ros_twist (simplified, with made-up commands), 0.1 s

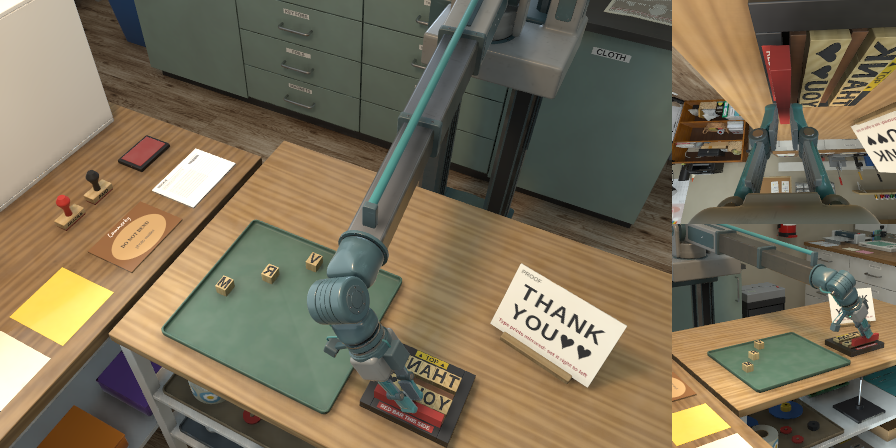R 1011 213 69, 0 58 -82, -100 0 0, 13. Camera 1484 329 997, -60 -32 -73, -47 88 0

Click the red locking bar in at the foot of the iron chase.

twist: {linear: {x: 0.000, y: 0.000, z: -0.028}, angular: {x: -0.06, y: 0.01, z: 0.00}}
gripper: {position: 0.000}
